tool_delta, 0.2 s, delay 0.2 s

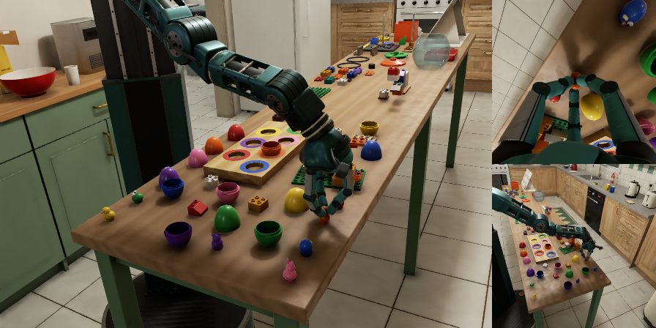R 123 452 763, 0 100 0, -93 0 36, 11, tips 0 -10 154, 12 7 154, -15 9 154. Base. Camera 487, -3 41 91, 100 8 0

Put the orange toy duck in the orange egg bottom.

R498501496500500500489t500502497i496498497m504498497 B500500500
